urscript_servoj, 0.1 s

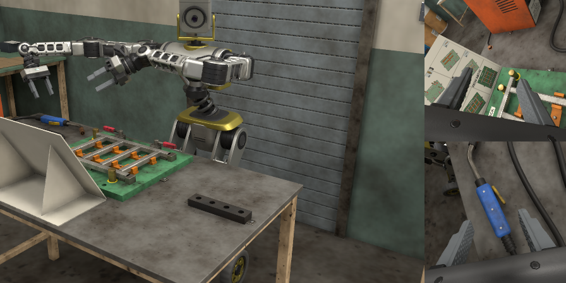R joints 90 82 -90 40 -64 106 -121, 326 -617 137, 6 50 -86, 99 -12 0, 62. L joints 98 13 -86 107 -135 56 12, 471 -148 285, 62 -64 -45, -69 -17 -71, 62. Torso joints 364. Base. Camera 1679 1086 726, -79 -49 -36, -53 85 2
servoj([1.5717, 1.4299, -1.5765, 0.7025, -1.1222, 1.8581, -2.1130]) # right
rq_move(111) # right
servoj([1.7052, 0.2349, -1.4974, 1.8655, -2.3537, 0.9737, 0.2136]) # left
rq_move(111) # left
set_torso([0.364])
set_base([0.000, 0.000, 0.0000])

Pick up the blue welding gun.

servoj([1.5540, 1.4234, -1.5812, 0.6948, -1.1140, 1.8518, -2.1378]) # right
servoj([1.7052, 0.2345, -1.4975, 1.8643, -2.3533, 0.9732, 0.2131]) # left
set_base([0.000, 0.000, -0.0001])
